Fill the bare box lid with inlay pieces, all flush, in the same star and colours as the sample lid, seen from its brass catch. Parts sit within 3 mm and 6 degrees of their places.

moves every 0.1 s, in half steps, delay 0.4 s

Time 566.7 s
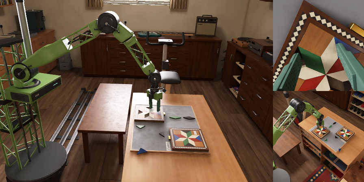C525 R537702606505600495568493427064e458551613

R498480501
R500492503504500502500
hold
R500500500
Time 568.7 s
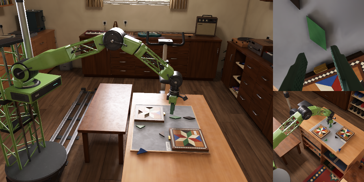C525 R568700588499600500466500406044e469577601

hold
R510514497
R518528494
R512532496
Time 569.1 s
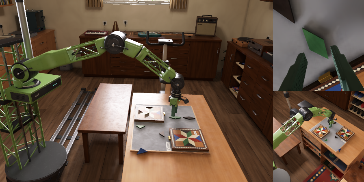C525 R569701588500600500459500409044e470580601

R504518499
R500508500
R500508500500500500482
hold
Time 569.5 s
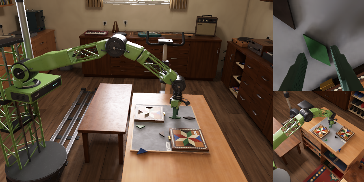C525 R572706587500600500459500409044e472586600

R500500500
hold
hold
hold
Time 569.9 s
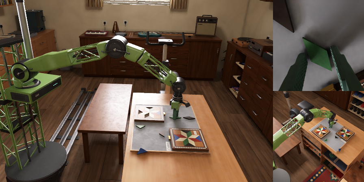C525 R572707587500600500459500409034e472586600

R500498500500500500495
R498480501
R493460501500496500500
R472456499500484500500
R449468499500470500500
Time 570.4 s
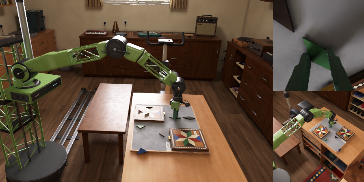C525 R572707587500600500459500409030e472586600

R427478501500456500500
R412484500500446500500
R406490500501440502500
R406496500500440503500
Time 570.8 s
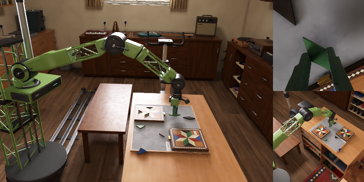C525 R567700587500600500467500406030e468575600

R406502500500442503500
R407504501500442500500
R418508498500444500500
R430512498500446503500
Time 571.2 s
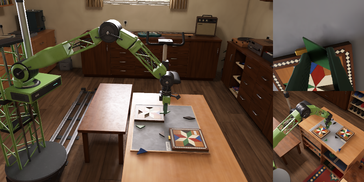C525 R548697587501600500509500400030e460557600

R449514499500456503500
R466514501500468500500
R484510499500484500500
hold
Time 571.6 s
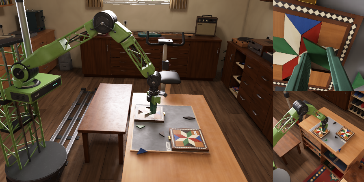C525 R529698587501600500551499414030e454546599

R501500502
R501500502500500500500
hold
R500506500
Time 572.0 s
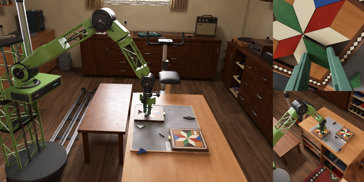C525 R522701587500600500567500426030e453545598

R501510502500498500500
R501512502
R501512502
R500510500
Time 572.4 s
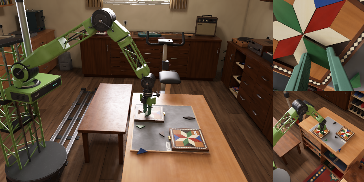C525 R522701587500600500567500426030e453546598

R500508500500500500510
R499502498500500500504
hold
hold
